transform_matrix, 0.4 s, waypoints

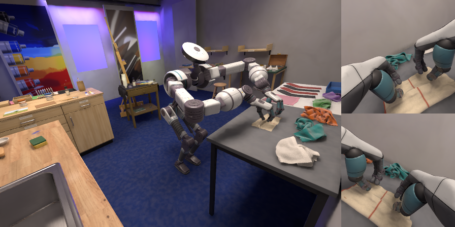R 753 86 857, 15 22 -96, 98 8 17, 14, tips 22 41 153, 30 75 155, 6 75 154. L 758 199 861, 14 -23 -96, -98 12 -17, 14, tips 22 -41 153, 30 -75 154, 6 -75 154. Base. Camera 1107 -1068 1407, -72 57 -41, 65 76 -8
right matrix: -0.119 0.982 0.148 0.753 0.972 0.084 0.220 0.086 0.204 0.170 -0.964 0.857; gripper: 0.014; thumb: 0.022 0.041 0.153; index: 0.030 0.075 0.155; middle: 0.006 0.075 0.154
left matrix: -0.152 -0.979 0.137 0.758 -0.965 0.117 -0.233 0.199 0.212 -0.168 -0.963 0.861; gripper: 0.014; thumb: 0.022 -0.041 0.153; index: 0.030 -0.075 0.154; middle: 0.006 -0.075 0.154
base: 0.000 0.000 0.000

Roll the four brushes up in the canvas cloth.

right matrix: -0.122 0.992 0.033 0.767 0.979 0.115 0.169 0.081 0.164 0.053 -0.985 0.853
left matrix: -0.146 -0.989 0.015 0.772 -0.976 0.142 -0.168 0.201 0.164 -0.039 -0.986 0.855
